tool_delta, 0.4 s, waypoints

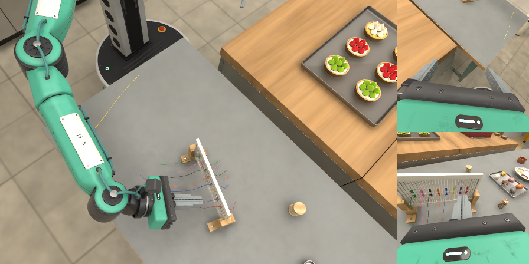R 45 707 114, 90 42 8, 22 -31 -93, 1. L 134 693 756, -17 65 -74, -98 -4 19, 110. Camera 828, 6 92 39, 100 -7 0

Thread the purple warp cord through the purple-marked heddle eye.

R502496525500500500504 L500500500500500500500
